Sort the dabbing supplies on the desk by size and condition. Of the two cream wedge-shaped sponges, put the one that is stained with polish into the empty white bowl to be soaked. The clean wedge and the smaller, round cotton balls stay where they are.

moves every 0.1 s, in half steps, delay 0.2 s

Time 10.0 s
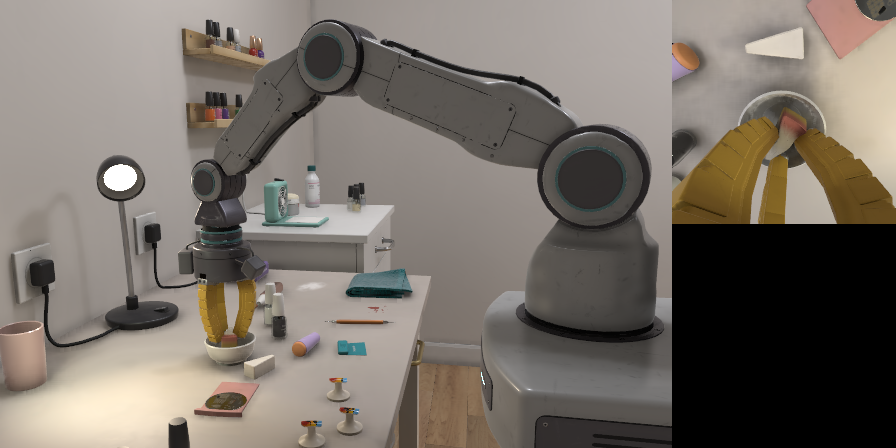C510 R455586470500600500447500415018e501484445

hold
hold
R500480500500500500540
R502460499500500500540
R504442498500500500540
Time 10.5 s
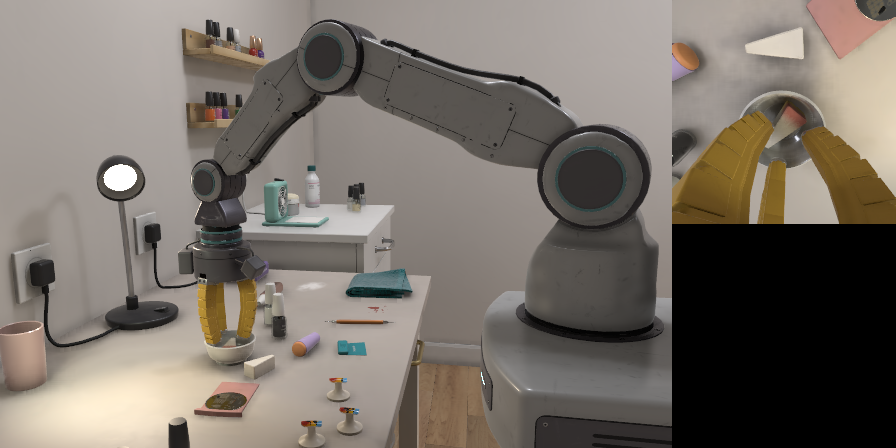C510 R455586470500600500447500415032e501484445

R507430496500500500540
R518420491500500500540
R529420486500500500540
R534432483499500498540
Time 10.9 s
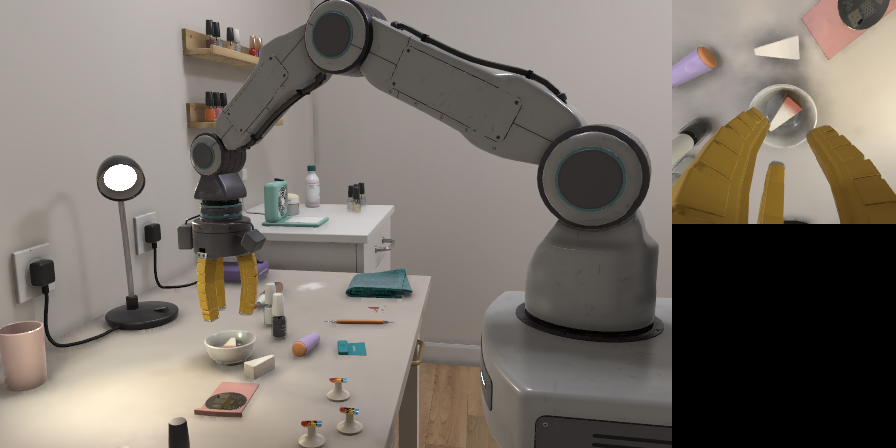C510 R456574469500600500447500415046e505476443

R530450483499500498538
R518474491
hold
hold
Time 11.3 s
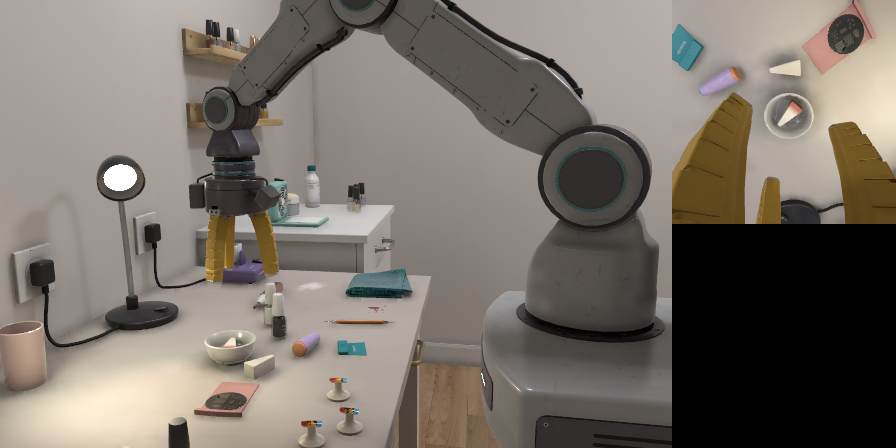C510 R462559466500600500447500415080e513464439

hold
hold
R500500500
hold
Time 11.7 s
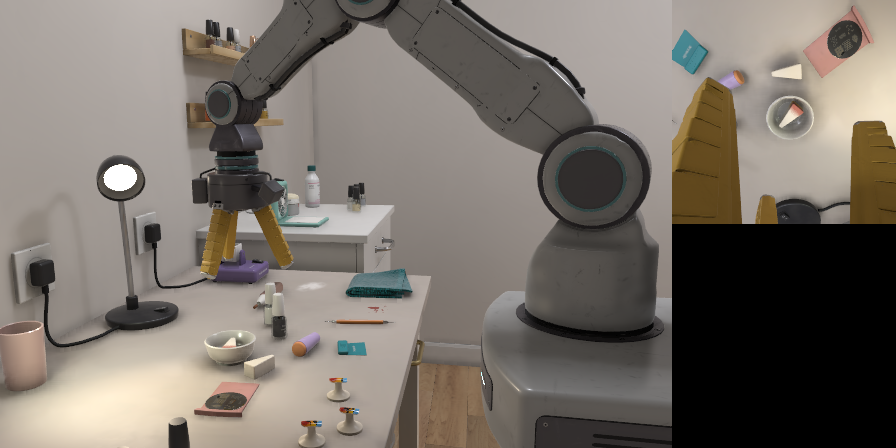C510 R463558466500600500447500415101e513463439

hold
hold
hold
hold
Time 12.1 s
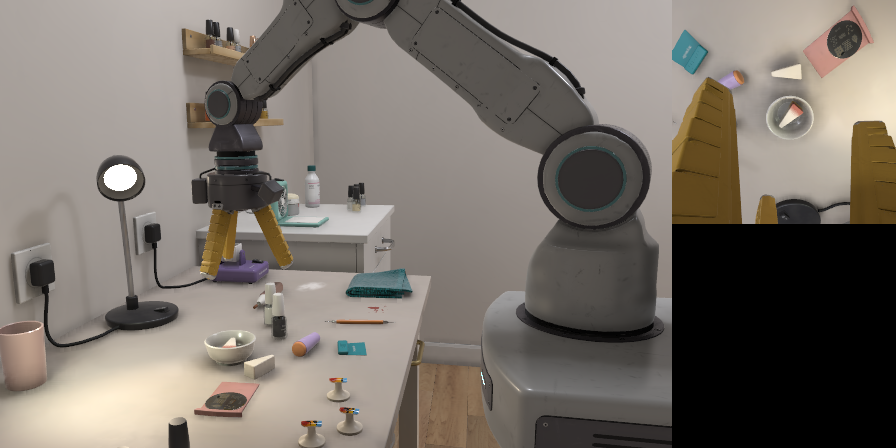C510 R463558466500600500447500415101e513463439

hold
hold
hold
hold
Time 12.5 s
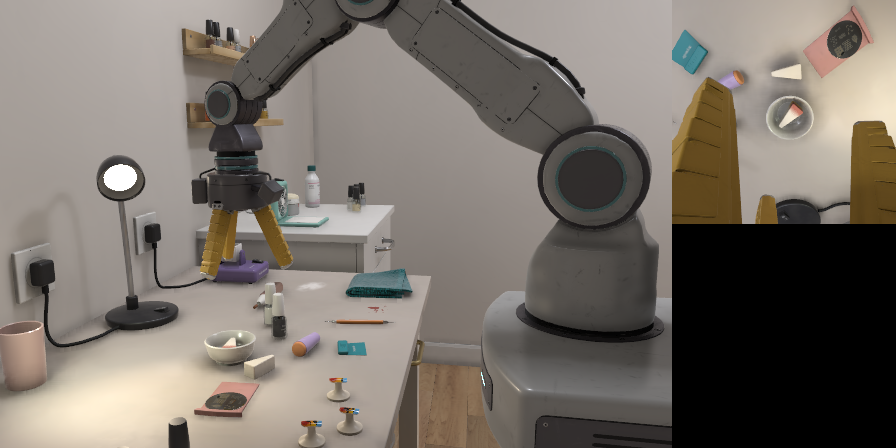C510 R463558466500600500447500415101e513463439

done
